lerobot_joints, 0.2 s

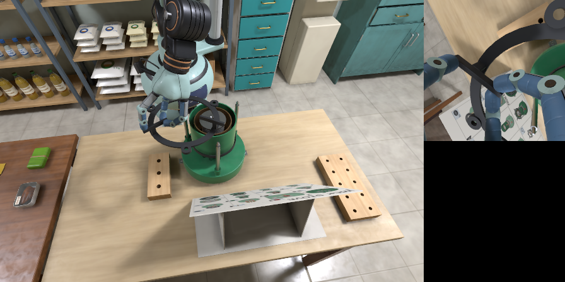R joints 18 6 121 -32 42 -92, 376 -218 336, 6 -41 -91, -11 90 -41, 31, tips 0 -53 146, 8 3 136, -9 3 136. Torso joints 317. Base. Camera 778 -304 766, -52 30 -80, 51 86 -1
{"j1.pos": 17.9, "j2.pos": 6.0, "j3.pos": 121.5, "j4.pos": -31.8, "j5.pos": 41.6, "j6.pos": -92.2, "grip.pos": 22, "thumb_x.pos": 0.0, "thumb_y.pos": -52.6, "thumb_z.pos": 146.1, "index_x.pos": 8.5, "index_y.pos": 2.8, "index_z.pos": 136.0, "middle_x.pos": -8.6, "middle_y.pos": 2.8, "middle_z.pos": 135.8, "t1.pos": 317.0, "forward.pos": 0.0, "left.pos": 0.0, "turn_left.pos": 0.0}

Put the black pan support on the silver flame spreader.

{"j1.pos": 10.9, "j2.pos": 2.7, "j3.pos": 124.1, "j4.pos": -30.8, "j5.pos": 45.6, "j6.pos": -86.7, "grip.pos": 11, "thumb_x.pos": 0.0, "thumb_y.pos": -50.9, "thumb_z.pos": 146.0, "index_x.pos": -3.0, "index_y.pos": -0.5, "index_z.pos": 128.2, "middle_x.pos": 2.6, "middle_y.pos": -1.0, "middle_z.pos": 127.3, "t1.pos": 317.0, "forward.pos": 0.0, "left.pos": 0.0, "turn_left.pos": 0.0}
